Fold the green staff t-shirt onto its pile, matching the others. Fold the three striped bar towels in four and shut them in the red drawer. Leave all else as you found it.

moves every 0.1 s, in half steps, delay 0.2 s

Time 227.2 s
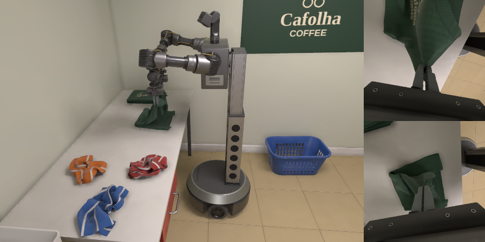C527 R453676728500600500599500487002e468581782 L448678666500600500600500494006e449582611

hold
hold
hold
hold
hold
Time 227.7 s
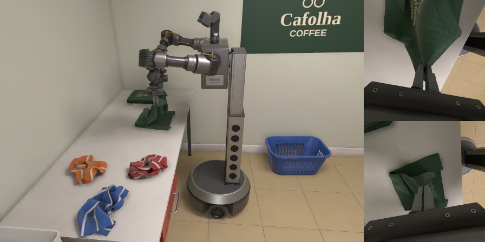C527 R453676728500600500599500487002e468581782 L448678666500600500600500494006e449582611

hold
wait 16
B503500500
B512500500
B525500500
B537500500
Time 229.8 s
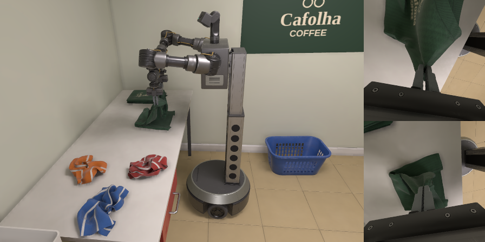C527 R452675728500600500599500487002e466581782 L447678666499600500600501494006e447582612

L490504500500500497500 B547500501
R491504501 B555500501
B561500501
B565500501
B565500501
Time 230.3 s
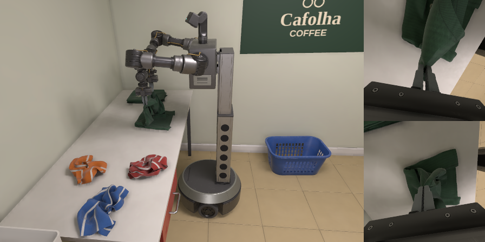C527 R423676732500600500599500487002e441581785 L418678669500600500600500494006e423582614

B563500501
B559500501
B553500501
B544500500
B533500500
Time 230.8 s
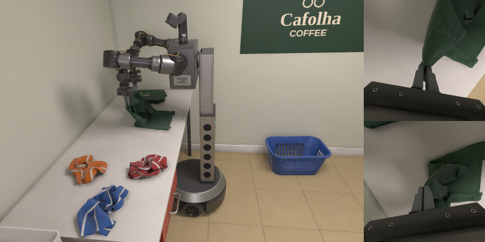C527 R395676735500600500599500487002e410581789 L389679672501600500600499494006e392582618

B521500500
hold
hold
hold
hold
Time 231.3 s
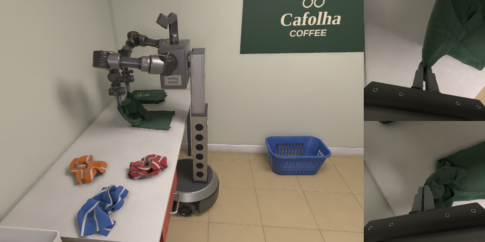C527 R385676736500600500599500487002e400581790 L380678673501600500600499494006e382582619

hold
hold
hold
hold
hold
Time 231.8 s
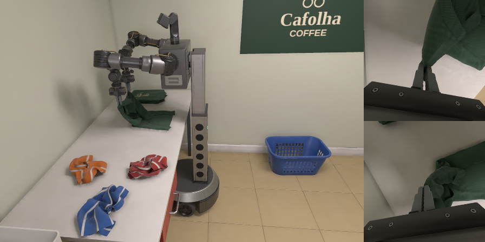C527 R385676736500600500599500487002e400581790 L380678674501600500600499494006e382582619

hold
hold
hold
hold
hold
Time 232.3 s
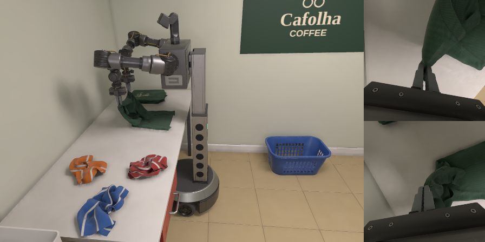C527 R386676736500600500599500487002e400581790 L380678673500600500600500494006e382582619

hold
hold
hold
R490504500 L490504500
R478508501500498503500 L480508500500500503500
R466514500501498504500 L469516498
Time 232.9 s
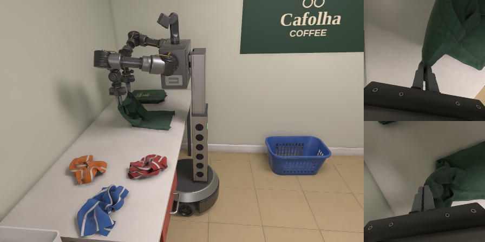C527 R386676736500600500599500487002e400581790 L380678673500600500600500494006e382582619

R456518500500498507500 L460520496501502504500
R450522499501498509500 L453524496501502504500
R446524499501496509500 L450526496500502507500
R447526498501496509500 L452526498500502507500
R447530498500496510500 L453528496502502506500
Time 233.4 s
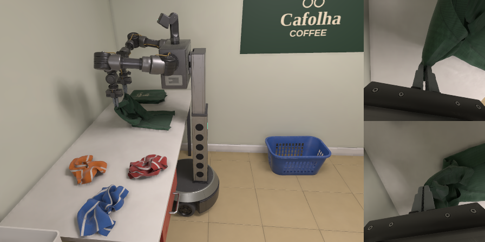C527 R376680736495600500599505489002e398585787 L371683673498600500600502493006e381586619

R450530499501496512500 L454528498502502506500
R450530499503496510500 L456530497500502507500
R452532498501496509500 L457532499
R454532498501498509500e496518483 L459532497499502506500
R456534500500498510500 L460532499500502507500
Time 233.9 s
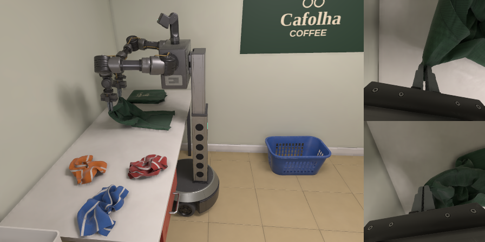C527 R363688735488599501599512492002e397591782 L360690672492600501599508491006e380592621

R457534499501498512500 L462532498500502507500
R458536500501496512500 L463534497503502508500
R460538499501498512500 L464536498503502508500
R460540499501498512500 L464536498501502509500
R462542498499498513500 L464538498500502507500
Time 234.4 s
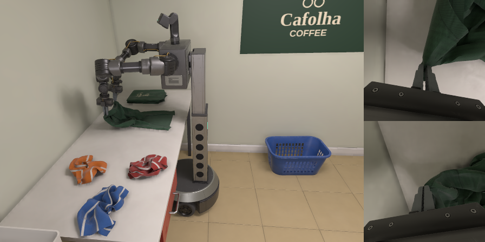C527 R351697735479598501598521495002e396598778 L349700672487599502599513490006e379598623

R461542501499498513500 L467538499500502507500
R464544501501498512500 L470540499500502507500
R466546500501498512500 L470542499501502509500
R467546499501498512500 L469542498501502509500
R470544499500498510500e505548489 L473538497501502509500
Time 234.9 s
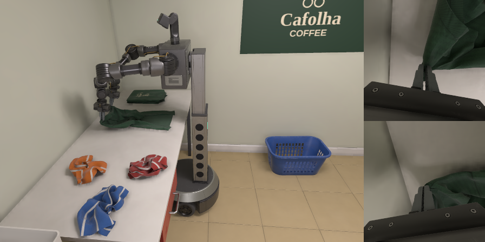C527 R342707735470596501595530496002e395608773 L342709672482598502598518488006e379606626

R474540499500498510500e506546491 L478534501
R481530501 L484526502501500504500
R488522501499500506500 L490518503501500504500
L496508498
hold
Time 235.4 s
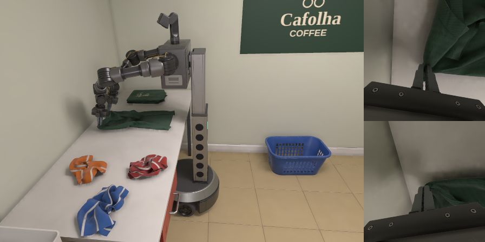C527 R335717735464593501593536497002e396618771 L336717671477597503596524487006e380612629

R500498500501500502500
R500500500 L500500500
hold
hold
hold
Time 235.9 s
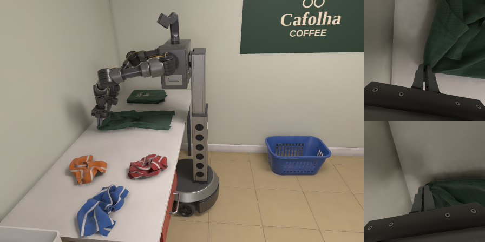C527 R335718735462593501593538497002e397618771 L335718671476597503596524487006e380613628

hold
R491510501501500504500 L490510503500500503500
R482522503500498507500 L478520503500500507500
R480526502501498509500 L473526504500500510500
R482520503500500510511 L475522503501500512507
R488514501501500509500 L482514503501500509500
R492508503500500507514 L488506501500500507514
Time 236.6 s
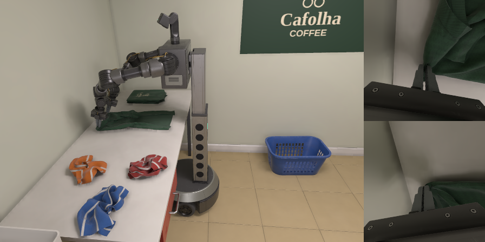C527 R331722735458591501591542498006e397622769 L331723672471596504595530487006e380617631

R488504501500500507500 L490504503502500506500e502512496
R483504504 L485506503501500504500e505518497
R478502503501500504500e504516495 L477504502501500504500e504518502
R477500502501500504500e505516497 L472500503501500504500e503514508
R478502503499500506500 L471498504502500506500e501512509
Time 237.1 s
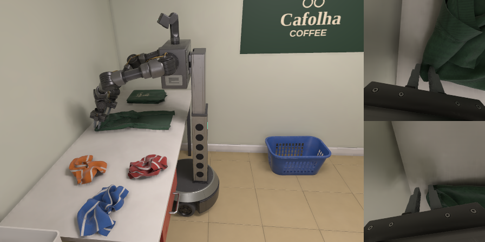C527 R329724736453588501588547498020e398625768 L328724672466594504593534488020e381620631

R480498502499500506505 L472498505500500507504
R487494502 L478494503
R494486499501500502515 L484488502501500504514
R502466499 L493466500
R513444498500500500510 L507444500501500502510
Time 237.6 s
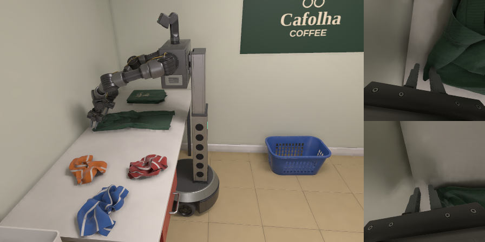C527 R324723737450587501587550498032e399627767 L321723673462593504592538488031e381622633

R528420497499500496500 L522420499499500498500
R539412497500500490500 L531412495
R536426499502494489500 L529426496501494494500
R528452502503490490500e496452522 L525452494503488493500
R528460505505482489500e498450521 L523462494504480492500
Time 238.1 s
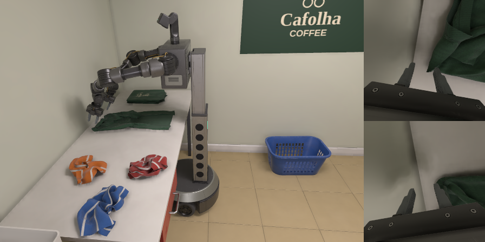C527 R330705736454589501589546499045e396612776 L325705673462593504592538489045e380608625

R535454507506478488500 L525454494504474492500
R543442511506474488500 L531442492506468491500
R547440511506472488500 L537440493506466491500
R545440512508470487500 L537440493507464490500
R543442511508470487500 L534442496506464488500
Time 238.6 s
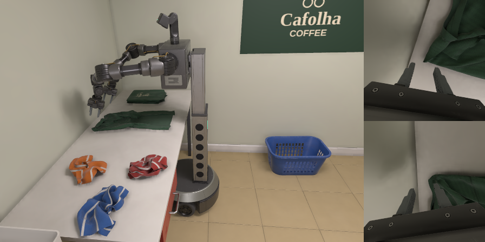C527 R338695738461592498591538516045e396599784 L331694671468595501594532509045e380600621

R540444511508470487500 L530444494506466488500
R538446512508470487500 L529446496506466488500
R537448511508470487500 L531448495507466490500e504460495
R535448512508470487500 L529450496507466490500e504452502
R532450514509470489500 L528452497506464491500e507444503
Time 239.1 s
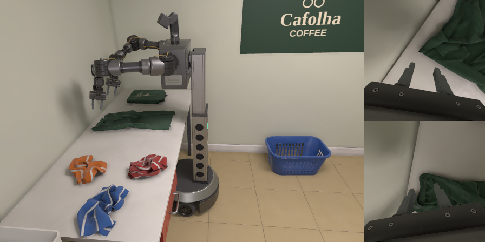C527 R349679741473596496586526544045e399586789 L340679670477597499588521542045e380592619

R529454514509470489500 L526454499506464491500e508446501
R526456513509468491500 L523454498507464493500e509450499
R524458513508466494500 L520456498507466495500e511452495
R524458513508464497500 L520458498508464497500e512452496
R523458515509464499500 L520460500506464498500e514454495
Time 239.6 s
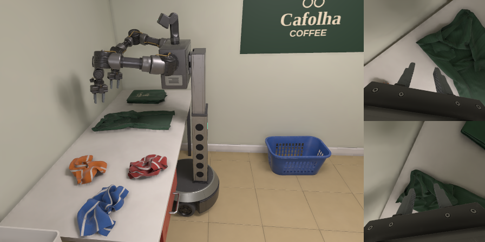C527 R356668744481598497574516566045e402575792 L346668669484599498574513566045e383579618

R523458515509464499500e517454507 L520460500506464498500e513462494
R522462514508464497500 L520460503506464498500e512464496
R519464513508464497500 L517462503508464497500e514462495
R516464513509464496500 L517464503506464498500e514466495
R515464514510464497500 L517466503507464500500
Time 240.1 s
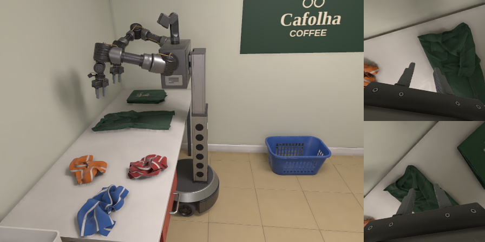C527 R362658747484599498547509588045e406565794 L351657669485599500547507588045e386569617

R516468513509464499500 L515468504507464500500
R514472512506468498500 L511472502506468498500
R508478511506472498500 L510476503506472498500e509480499
R504484509506480498500 L508484504504480499500e510476503
R505490507504486499500 L505490504502486499500e508478504
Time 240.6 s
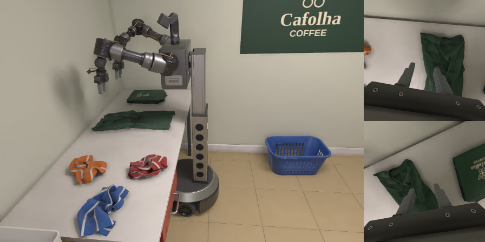C527 R365650751486599501520502598045e410558795 L354650670486599501520502598045e388564616

R504494502502492499500 L501494502502492499500e503488505
hold
hold
R509512491500504500500 L498514501
R519528482499506498500 L496530505
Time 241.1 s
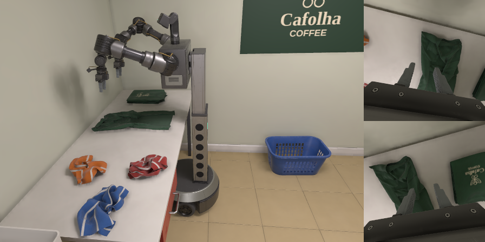C527 R366648752486599502513500599045e411556795 L355648670486599502513500599045e389561616

R531548471499510496500 L494550512
R539560465499512496500 L490562514500500503500
R547570459498514494500 L490574517
R552574456497514495500e473544473 L488580518
R552576453497516495500 L490580520501500502500
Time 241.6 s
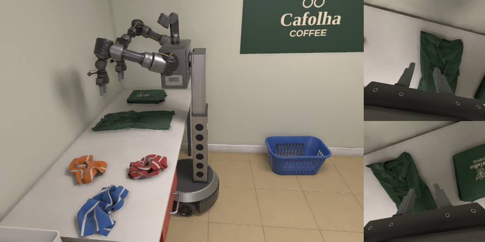C527 R374660744490599502521500598045e406563792 L353661673486599501513501599045e385569620

R554578454498516494500 L490580517
R552578453498516494500 L488580518502500503500
R552578453498514494500 L488582518
R551576454498516494500 L490582520500500503500e488556531
R552574456498516494500 L490580517500500503500e490552531
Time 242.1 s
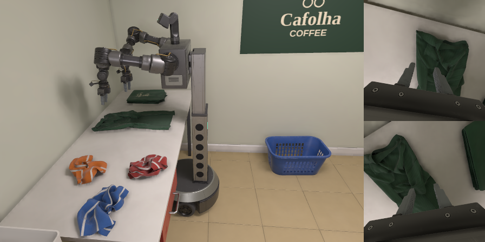C527 R387680733495600502534500594045e399578782 L350681678484599502513500599045e380584626

R550570460497514495500 L490572517
R543560464497512495500 L492562513
R532546472498510497500 L494548512
R522532479500506497500e495528476 L496534508501500502500
R512516489e497508482 L498516504
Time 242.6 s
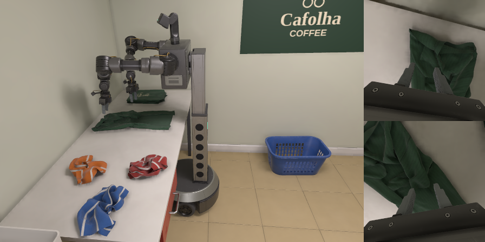C527 R397695724499600500545500590045e395593774 L348698681483599502513500599045e379596633

hold
hold
R501502502
hold
L500500500
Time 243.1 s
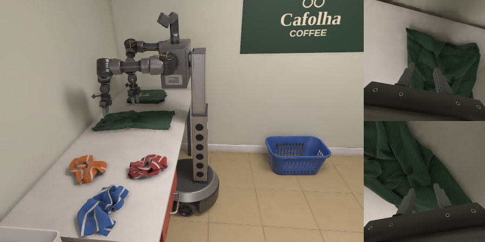C527 R399698722500600500546500589045e395594771 L348701682483598502513500599045e379598633

R502502499 L500502500
R503510498 L500510500
R505524497500502500497 L501520502500500500497
R505538494500502500497 L500534503499500498500
R506550491 L498544504499500498496
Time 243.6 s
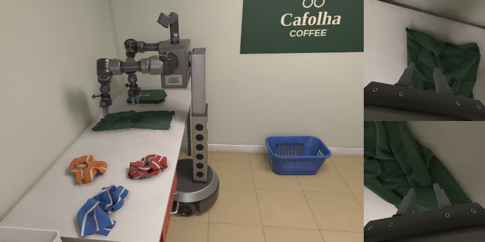C527 R400701721500600500546500589045e395596771 L348703682483598502513500599045e379599634

R508560487 L498554504500500497500
R508562487 L497554502500500497500
R509556489 L498550501
R509550491498500501500 L500544503499500498500e504548509
R505538494 L500534503
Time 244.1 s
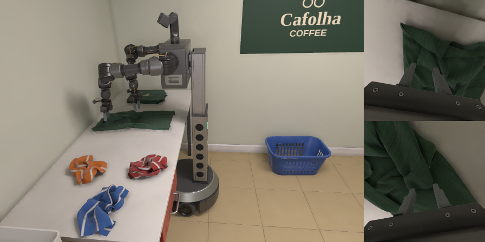C527 R401713719500600501547499588042e395608767 L347714683485599502513500599041e379609638

R505530497 L501528502
R500524497e503516493 L500524500
R502528499e503516493 L502526499
R502526499500500500497 L500524500
R500522500500500500508 L500522500500500500497
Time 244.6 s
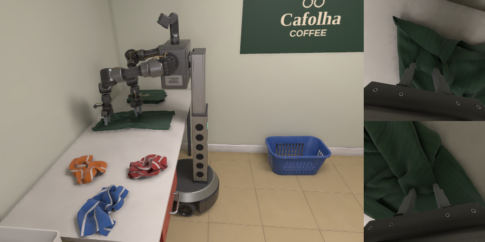C527 R402722718500600500547500588042e396615765 L347722683486599502513500599041e380616639

R500516500 L500516500
R500512500 L500514500500500500490
hold
R500504500 L500504500500500500510
R500502500500500500494 L500504500500500500504
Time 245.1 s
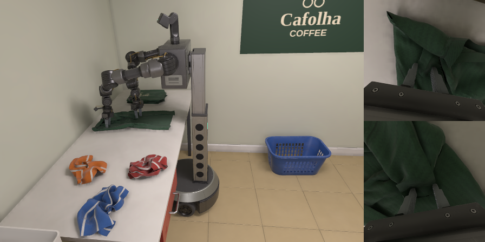C527 R403727718500600500547500588040e396618764 L347726683486599502513500599031e381619640

hold
R500502500
hold
R500502500499500498495 L500504500500500500495
hold
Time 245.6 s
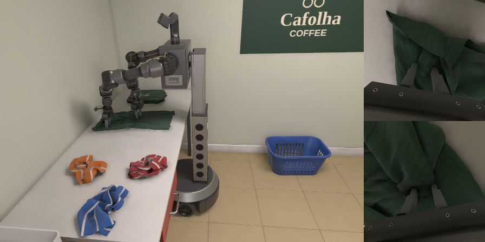C527 R402727717499600500547501588034e396618764 L347727683486599502513500599034e381619640

hold
hold
R500502500502500499495 L500502497500500500495
hold
L499504498
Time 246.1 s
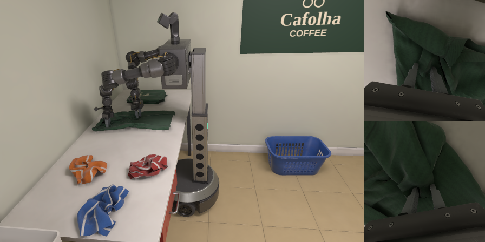C527 R402727717500600499547501588025e396618765 L347727683486599502513500599025e381619640

L500504500
R501502502500500500494 L500504500499500498494
hold
hold
hold
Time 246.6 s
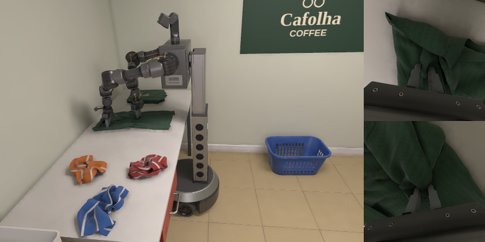C527 R403727717500600499547500588019e396618764 L347727683486599502513500599019e381619640

R498502501500500500495 L499502498500500500495
hold
hold
hold
R500502500500500500495 L500504500498500501495
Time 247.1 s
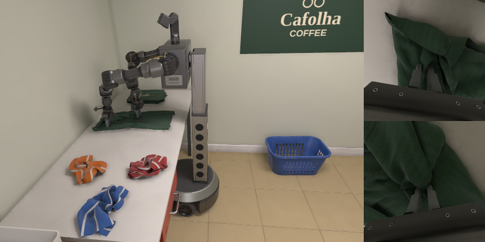C527 R403727717500600499547501588015e396618765 L347726683486599502513500599015e381619640

hold
hold
hold
R500502500500500500497 L500504497500500500497
hold
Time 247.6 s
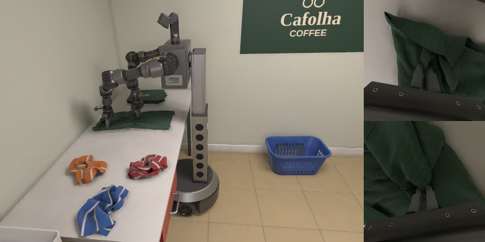C527 R403727717500600499547501588011e396618765 L347727683486599501513501599010e381619641

hold
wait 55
R500490503502498499500 L503490498
R498476504502496499500 L508476497
R493458505500494500500 L511458495
R491446509500492500500 L514446492
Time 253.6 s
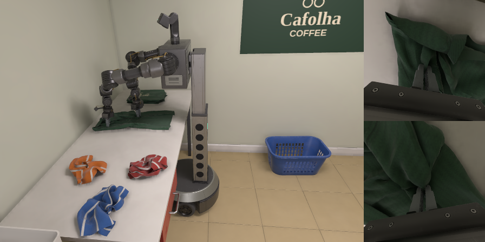C527 R402724718500600500545500589008e396616765 L348724683486599501513500599006e380618639

R490440514500490500500 L515438490
R487438516500490500500 L517440486
R484438519500490500500e497438520 L514442482
R482438523500490500500 L513446476
R478438528500488500500 L512448465
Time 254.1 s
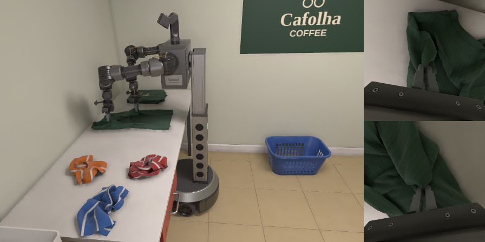C527 R399710721500600499539500592008e395603770 L351710680485599502513500599006e379607631

R474436533500488500500 L509448457
R473438539500488500500 L508452450
R471440543500490500500 L505456445e510458441
R468450545500490500500 L504464440e512464445
R468460548500488500500 L500470438
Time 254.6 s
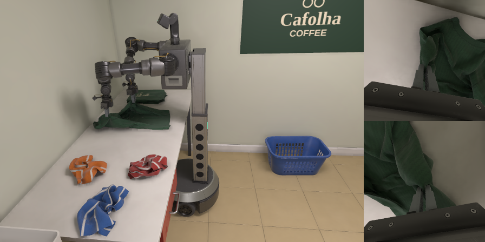C527 R393695730500600499530501596008e396589779 L354698669485599502513500599006e380597619

R470476548502488499500 L500482441
R470484551502490499500 L494488443
R471494553500492500500 L494498443
R472500557500492500500 L492502444
R471504560501492502500 L494508443
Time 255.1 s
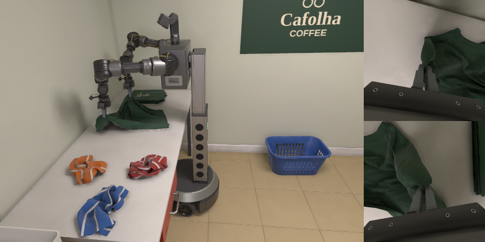C527 R385688743500600499520501598008e400583790 L353694653486599502513500599006e384593605

R471506563501494502500e512496538 L492512444
R476508559500494500500 L493516446
R478508552500494500500e512510538 L494516453
R486510542e511518536 L496516463
R488506531501498502500e509516530 L497512475
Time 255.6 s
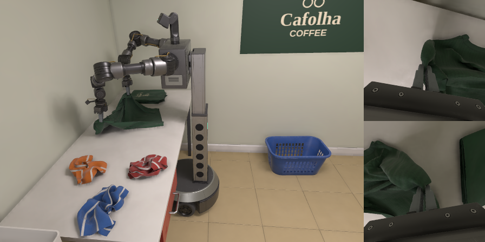C527 R379690756500600500515500599008e403583800 L351697641486599501513500599006e388595596

R494504516 L500506486
hold
R500500500500500500500
L500500500
hold
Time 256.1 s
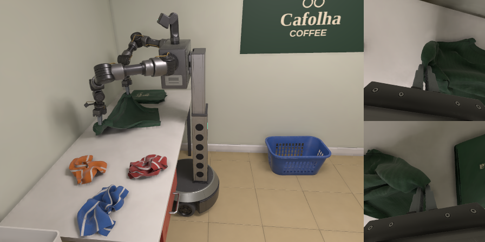C527 R377691760500600500514500599007e404586803 L351698637486599501513500599006e389596593

hold
hold
hold
hold
hold
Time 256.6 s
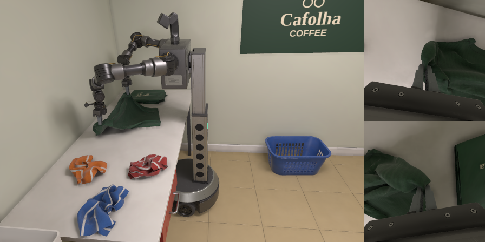C527 R377691760500600500514500599007e404586803 L351698638486599501513500599006e389596594

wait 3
R501510502 L499510496
R503526505 L500520490
R504544509 L498534484
R506554513 L496540481
R509560516500498500500 L495546476
R512564516e503562518 L497548475e508544487
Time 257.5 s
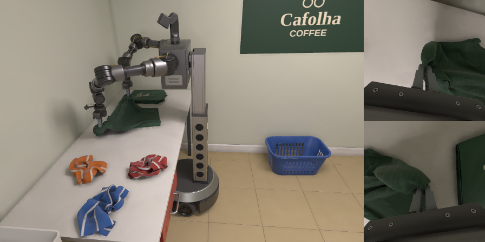C527 R378699762500600500514500599007e403592804 L350704635486599501513500599006e389600593

R516566518e507566517 L499550474500500500495e510544486
R514566520e511566519 L499550474e509538489
R514558520e514560520 L497544478e503528498
R516552518e514550520 L498538480
R513538515 L497528485
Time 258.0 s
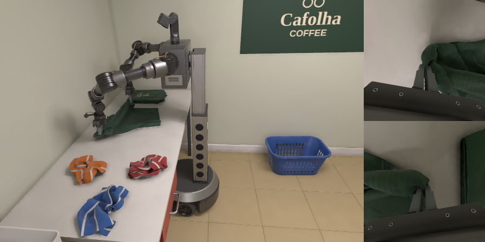C527 R381715766500600500513500599008e405607808 L350717629486599502513500599004e391609591

R509526513500500500512 L501520487500500500516
R506512508 L500510493
hold
R500500500
R499498498500500500520 L500498500500500500520
